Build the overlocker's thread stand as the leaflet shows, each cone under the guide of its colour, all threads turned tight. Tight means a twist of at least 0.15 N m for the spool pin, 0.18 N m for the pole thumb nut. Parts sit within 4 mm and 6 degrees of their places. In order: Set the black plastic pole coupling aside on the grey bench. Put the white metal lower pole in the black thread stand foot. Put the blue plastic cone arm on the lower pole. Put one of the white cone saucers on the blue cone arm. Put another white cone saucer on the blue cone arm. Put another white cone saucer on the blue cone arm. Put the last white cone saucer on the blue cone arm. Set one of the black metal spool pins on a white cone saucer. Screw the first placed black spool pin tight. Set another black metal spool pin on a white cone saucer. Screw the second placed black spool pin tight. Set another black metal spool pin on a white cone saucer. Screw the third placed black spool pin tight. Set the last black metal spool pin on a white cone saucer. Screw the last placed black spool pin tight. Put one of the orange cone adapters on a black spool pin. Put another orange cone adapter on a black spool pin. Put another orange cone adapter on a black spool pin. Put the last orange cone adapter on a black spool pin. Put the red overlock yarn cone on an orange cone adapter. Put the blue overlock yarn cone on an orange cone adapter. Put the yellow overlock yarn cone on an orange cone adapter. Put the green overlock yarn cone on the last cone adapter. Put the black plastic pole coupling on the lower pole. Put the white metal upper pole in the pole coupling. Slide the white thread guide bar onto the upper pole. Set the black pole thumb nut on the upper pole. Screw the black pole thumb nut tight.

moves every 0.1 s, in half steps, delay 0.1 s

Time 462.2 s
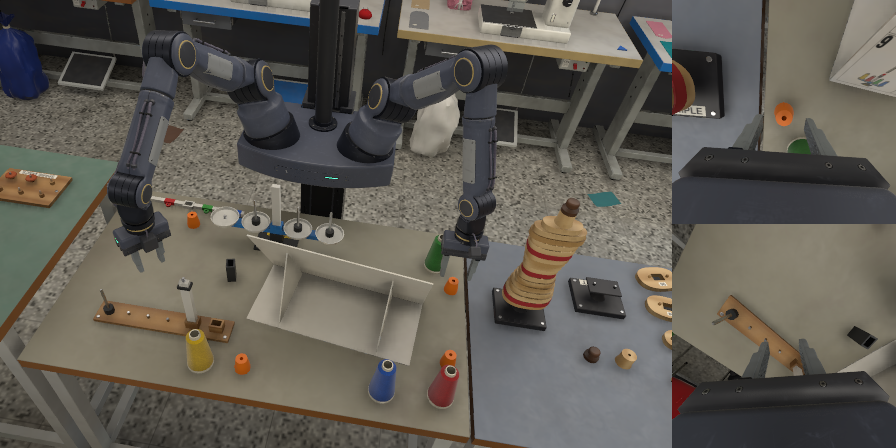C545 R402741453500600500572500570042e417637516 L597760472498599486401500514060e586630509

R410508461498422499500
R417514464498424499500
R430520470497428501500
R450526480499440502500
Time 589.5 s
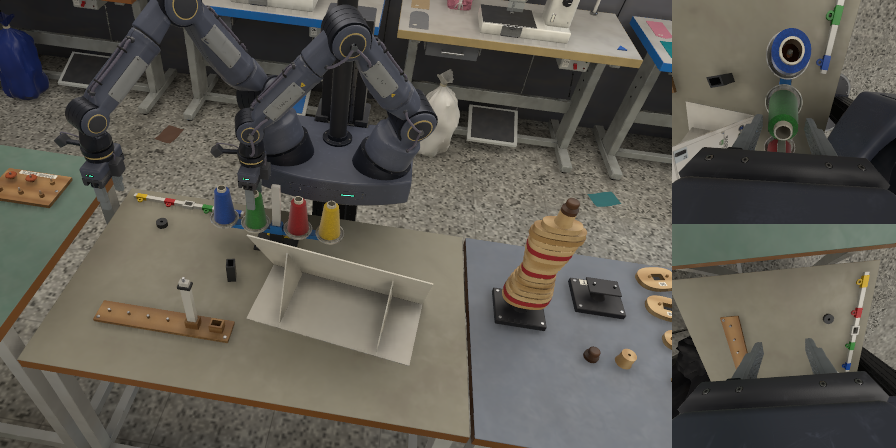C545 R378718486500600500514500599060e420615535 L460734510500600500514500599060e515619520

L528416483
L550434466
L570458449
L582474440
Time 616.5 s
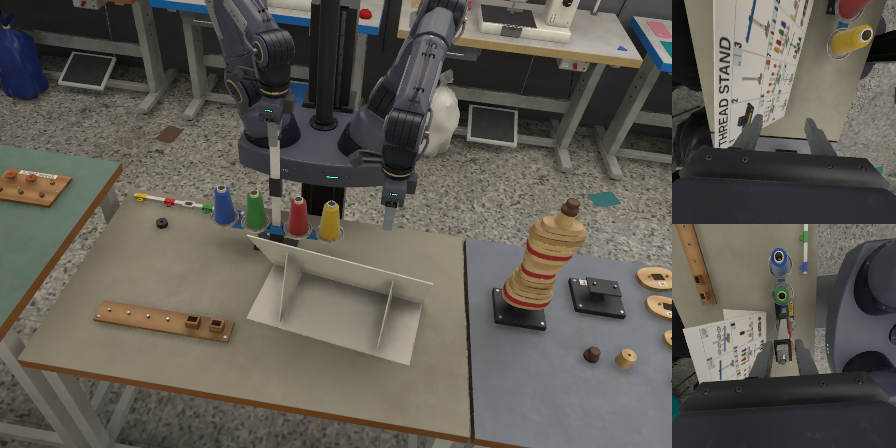C545 R475684508499600500513500599038e434602570 L542698460500600500514500599060e564608529

R499498502
R499492502
R499480502
R500460504
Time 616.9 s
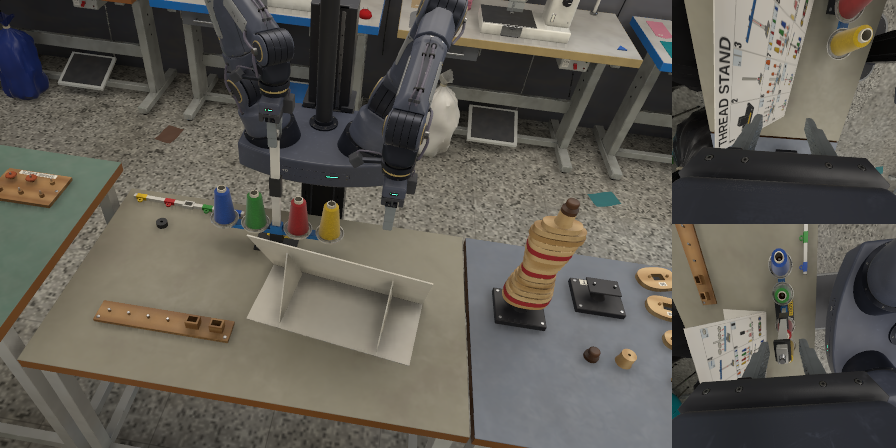C545 R475683508500600500513500599042e433602570 L542698460500600500514500599060e564608529

R499432504
R488440508500514500508
R467498519499542497500
R448546528498564495500
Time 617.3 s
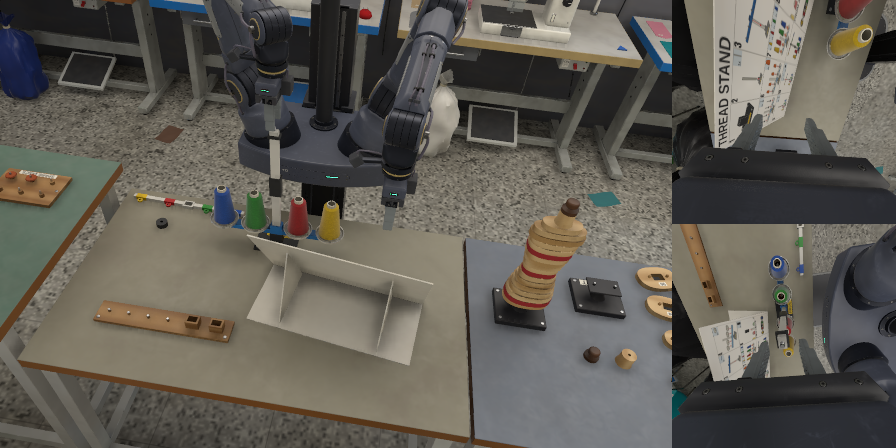C545 R473673509500600499522501598042e431602573 L543698460500600500514500599060e564608529

R440566532498572495500
R437574533498576495500
R440574530495574496500
R439574529495574496500
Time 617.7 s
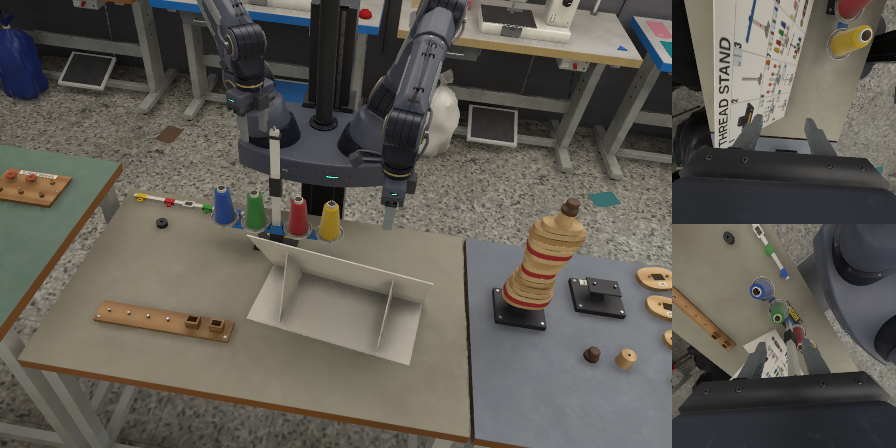C545 R460688515503600497570500572050e423605581 L542698460500600500514500599060e564608529

R438574531495574496500
R440572532494574498500
R440572532494574500500
R438574531496574500500
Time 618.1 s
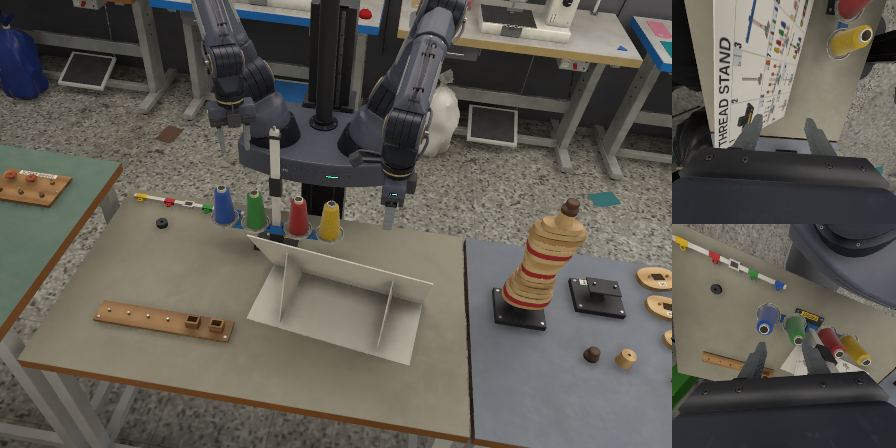C545 R447704521502600491597500523050e419607589 L542698460500600500514500599060e564608529

R436576530496576500500
R435576532495576502500
R437572533494574504500
R435572532494574504500
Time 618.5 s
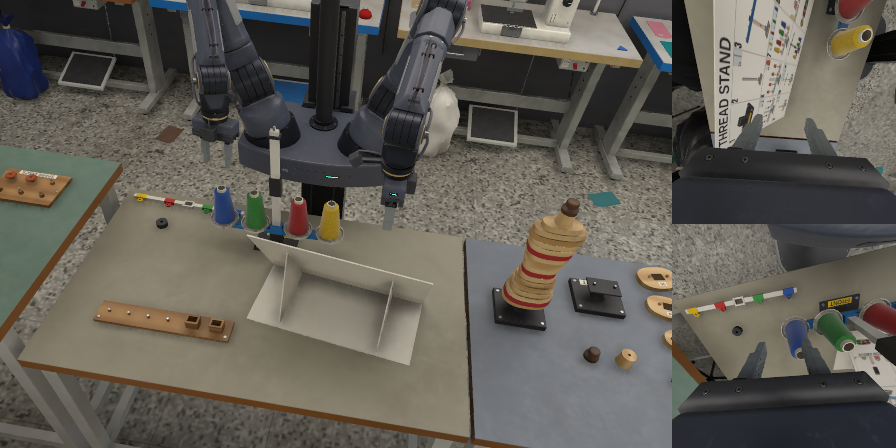C545 R432721528496599488594500466050e421606588 L542698460500600500514500599060e564608529

R436570530494572504500
R446562528496562505500e526496394
R464540520497542503500e524500413
R478522513497526503500e521502437
